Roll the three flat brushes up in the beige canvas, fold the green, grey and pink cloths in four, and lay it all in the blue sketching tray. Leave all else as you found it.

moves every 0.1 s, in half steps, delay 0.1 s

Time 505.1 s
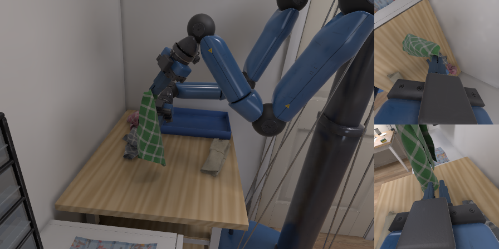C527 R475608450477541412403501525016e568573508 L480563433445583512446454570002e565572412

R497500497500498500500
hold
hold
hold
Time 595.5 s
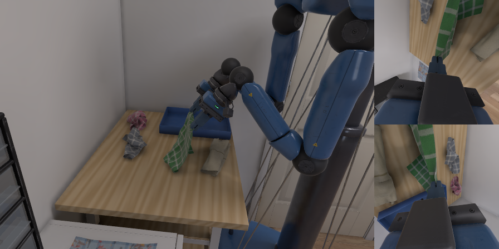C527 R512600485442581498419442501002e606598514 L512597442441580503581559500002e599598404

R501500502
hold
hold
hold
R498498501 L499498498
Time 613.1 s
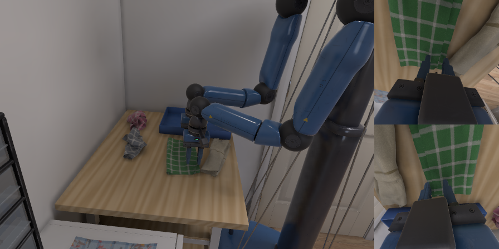C527 R514639488498600500400498496034e592583509 L516639451498600499600502504035e587582411

R504514499 L503516505
R502516499 L501516502
R500516500 L500516500
R500514500 L500514500
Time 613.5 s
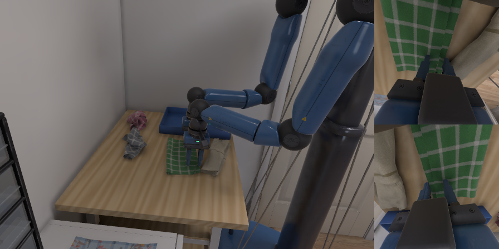C527 R515643488498600500400498496034e593583509 L517643453498600499600502504035e586582412

hold
hold
hold
hold
R500502500 L500502500
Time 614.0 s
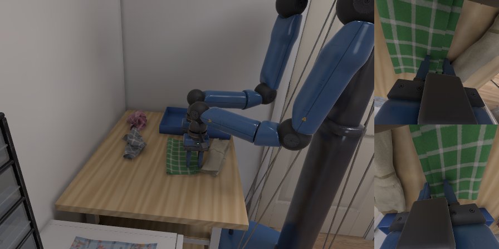C527 R515645488498600500400498496034e593583509 L517645453498600499600502504035e586582412

R500504500
R500506500 L500504500
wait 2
R500506500500500500496 L500502500500500500496
L502502499
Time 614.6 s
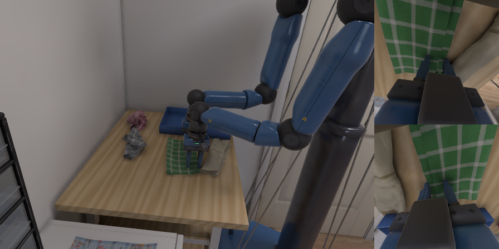C527 R515645488498600500400498496034e593583509 L517645453498600499600502504035e586582412

R502506499 L504504499
R504506501500500500496 L504504501500500500505
R506506500 L504504501500500500505
R506506500500500500496 L504504499500500500505
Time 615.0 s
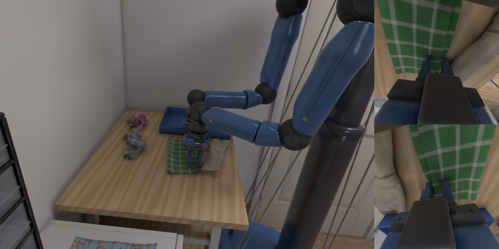C527 R515645488498600500400498495027e593583509 L517645453498600500600502504029e587582411

R506506500 L504504499500500500505
R506506500499500498496 L506504498500500500505
L506504498499500498509
R504508501
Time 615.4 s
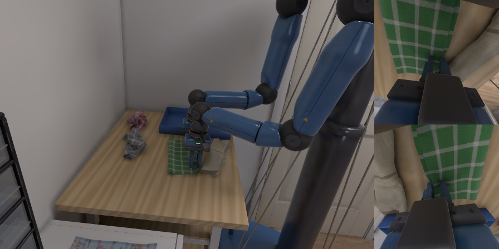C527 R516645488498600500400498496019e594583509 L518645453497600500600503504019e587582411

L502506499
R504506501 L502506499500500500500
L502504499
hold
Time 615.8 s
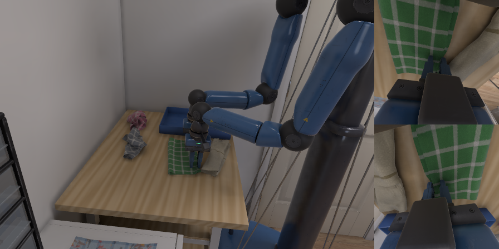C527 R516645488498600500400498496019e594583509 L518645453498600500600502504020e587582411

R504508501
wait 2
R504504501 L502500499
R504500501 L502496499
R502494501 L500492500
R502488499 L500486500
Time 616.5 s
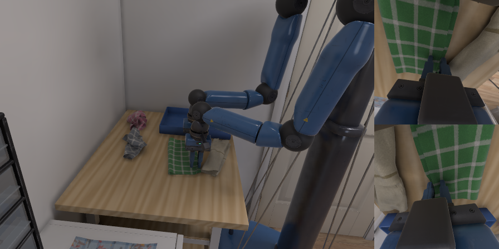C527 R516645488498600500400498496019e594583509 L518644453498600500600502504020e588582411

R502484499502500499500 L500484500
R502486499 L501486498
R499486498500502500500 L498484492
R497486495500506500500 L494484485501500502500
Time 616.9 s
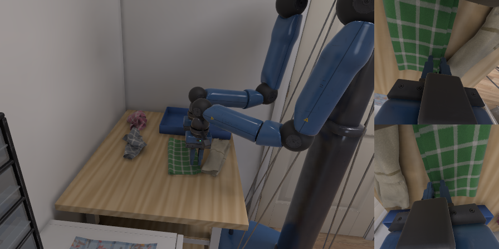C527 R517642488499600500400499496019e594583509 L518641452498600500600502504020e588582411

R496486491500510500500 L489484472
R495486489500514500500 L485484460499502504500
R494486485500518500500 L482484449500504506500
R493486483499522498500 L480484441500504506500
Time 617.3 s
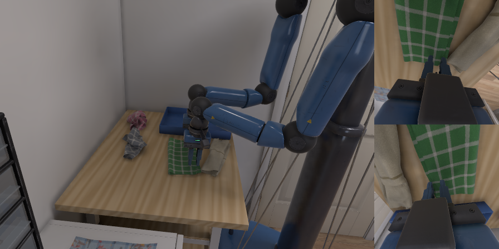C527 R516638486498600500400498505019e593583509 L516637445495600500600505503020e589583409

R491486480499524498500 L477482438500502506500
R490488478499526498500 L475482436500502506500
R492490477500526500500 L476486438500502506500
R492490479500526500500 L478488442500504506500
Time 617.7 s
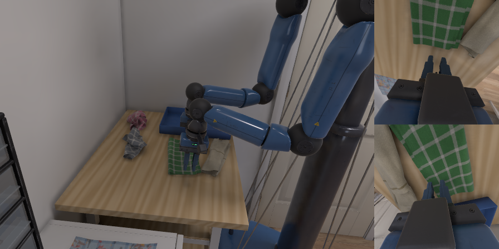C527 R514636481500600500403500523019e590583507 L511634431491600500600509501020e591583406

R494492479499526498500 L480488447500504506500
R494496479499526498503 L482490453498502507500
R494498479500524500500 L485492460
R494500477500524500500 L487492466499502502500
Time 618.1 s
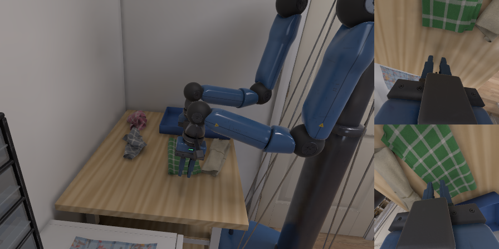C527 R512634476500600501409500542019e586582505 L507631420486599500599514499020e592583405

R493502475500524500500 L486492469499502504500
R495502472500526500500 L485494467499502504503
R496502470500528500500 L487494466499502502500
R496502468500530500500 L487494466499502502500
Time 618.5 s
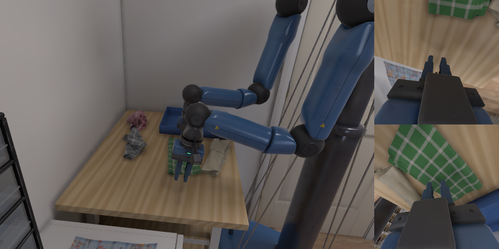C527 R511635471501600501419500559022e584582503 L503630413484599500599516497020e592583404

R493502467500530500500 L488494468499504504500
R493502467498530501500 L488496468
R495504466498532501500 L488496468499502502500
R495504466500532500503 L488494470499502502500
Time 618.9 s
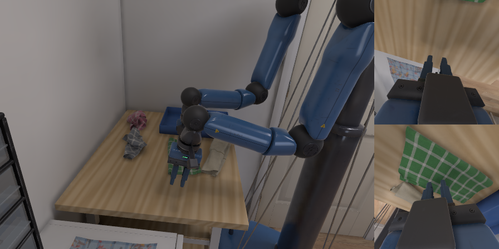C527 R510635463501600500435500576022e581581501 L501629405482598500598518495023e591583403

R495504466500530500500 L489494472501502504500
R495502466500530500500 L489496472501502504500
R495502466500530500500 L489496474499502502500
R495504466500528500500 L489496474499502502500
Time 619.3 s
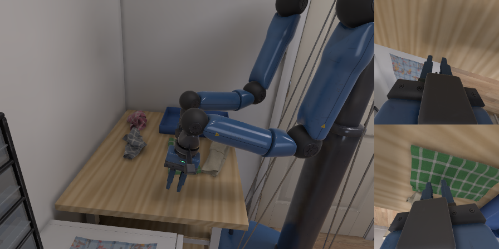C527 R509636456501600501455500589025e577579497 L498628399479598500598521494023e589583403

R496504468500528500500 L490496476499502502500
R496504470500526500500 L490496478499502502503
R497502472499524502500 L492496479
R498502476500522500503 L493496481501502502500
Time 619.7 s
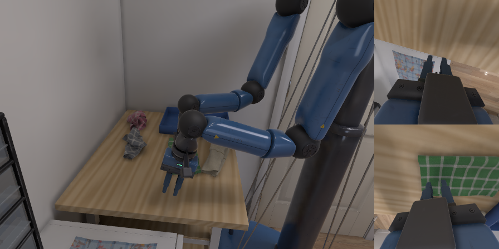C527 R508637449501600501475499597025e574578493 L496627394478597500597522492023e587583402

R498502478500520500500 L494498485
R499502480500518500500 L495498487
R498504484500514500500 L495498489499500502500
R498502486498512501500 L496498491
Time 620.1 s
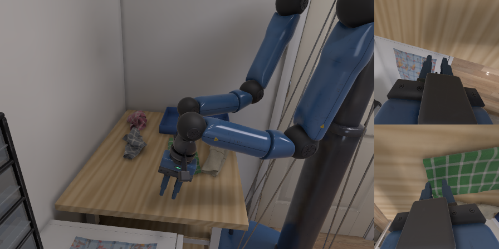C527 R507638444501600501490499599028e572576490 L494627390477597500597523491026e586582401

R499500490498508501500 L498498494
R500500494500504500500
L499498498
hold
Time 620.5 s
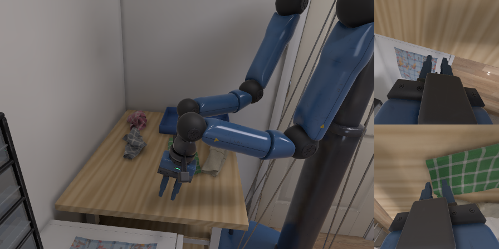C527 R507638442501600500495500600028e571576489 L494626389476597500597524491026e586582401

L500500500
hold
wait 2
R506508500502500501503
R513516501504498501504
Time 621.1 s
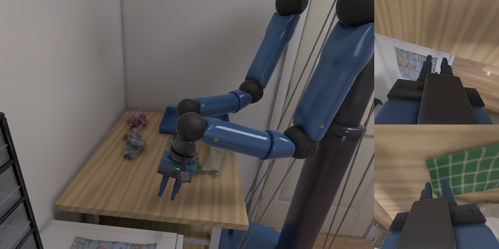C527 R507638442500600501495500600028e571576489 L494626389476597500597524491026e586582401

R515520502504498501500
R513518501504498501500
R508518500
R502516499
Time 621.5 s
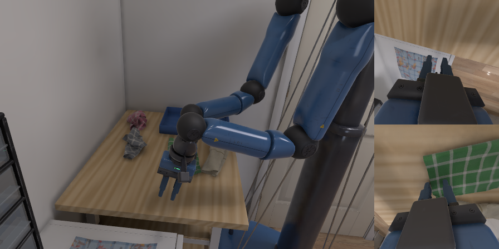C527 R510643442500600504493496600032e573576489 L494626389476597500597524491026e586582401

R498512501
R500508500
hold
hold
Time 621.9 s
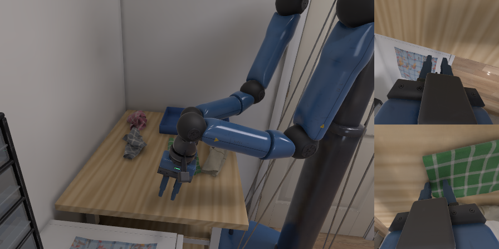C527 R510645442500600504493496600031e573576489 L494626389476597500597524491026e586582401

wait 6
R501504502500500500496
R501504504
hold
R500504506
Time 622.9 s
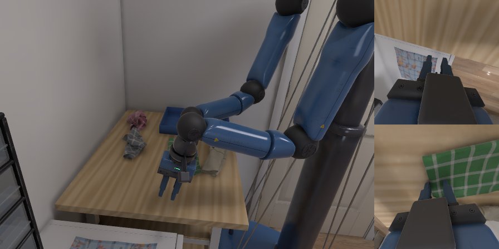C527 R510645442500600503493497600032e573576489 L494626389476597500597524491026e586582401

R500506508502500499496
R502506508502500499496
R502506506502500499496
R502506506502500499496
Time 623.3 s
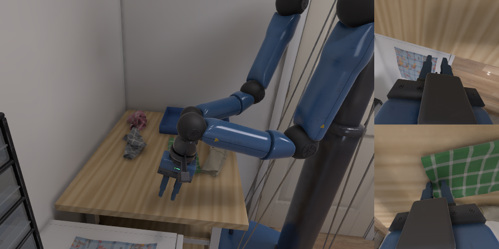C527 R510645443500600503493496600024e573576489 L494626389476597500597524491026e586582401

R502506508502500499496
R502506508500500500496
R502506508500500500496
R502506508502500499496
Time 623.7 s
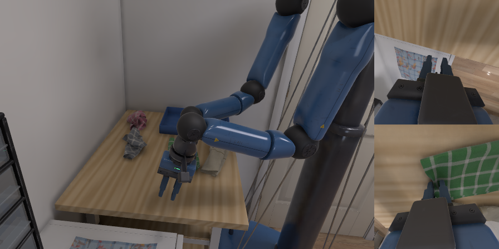C527 R510645443500600503493497600017e573577490 L494626389476597500597524491026e586582401

R502506508501500498496
R502506508499500498496
R502506508500500500497
R502508508502500499497
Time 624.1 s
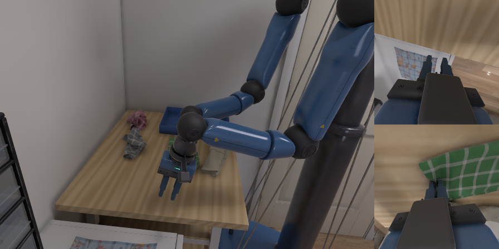C527 R510645444500600503493497600010e573577490 L494626389476597500597524491026e586582401

R502506506
R501506504502500499497
hold
hold
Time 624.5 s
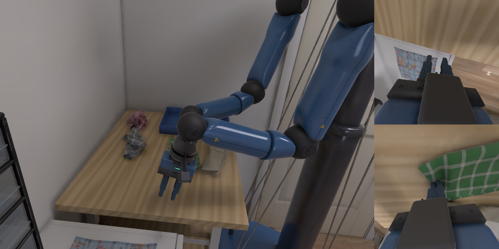C527 R510645445500600504493496600003e573577490 L494626389476597500597524491026e586582401

hold
hold
R501506504500500500505
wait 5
R502496508498502499500
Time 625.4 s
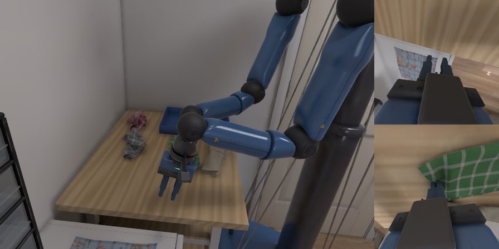C527 R510645445500600504493496600003e573577491 L494626389476597500597524491026e586582401

R501484512
R500474515496500499500
R500470516494500500500
R501472518494502500500
